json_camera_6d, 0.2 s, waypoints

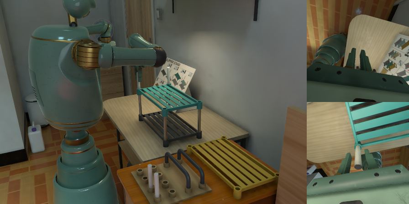R -84 -133 1646, 4 94 35, 38 31 -87, 38. L -296 -273 1902, 6 93 35, 92 -19 34, 14. Base. Camera 714, -5 -93 -35
{"right": {"position": [-0.084, -0.133, 1.646], "rotation": [0.923, -0.164, 0.349, 0.384, 0.309, -0.870], "gripper": 0.038}, "left": {"position": [-0.296, -0.273, 1.902], "rotation": [-0.386, -0.306, 0.870, 0.921, -0.185, 0.343], "gripper": 0.014}, "base": [0.000, 0.000, 0.000]}

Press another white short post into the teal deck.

{"right": {"position": [-0.077, -0.186, 1.616], "rotation": [0.919, -0.171, 0.355, 0.392, 0.300, -0.870], "gripper": 0.038}, "left": {"position": [-0.296, -0.273, 1.902], "rotation": [-0.383, -0.305, 0.872, 0.922, -0.183, 0.341], "gripper": 0.014}, "base": [0.000, 0.000, 0.000]}
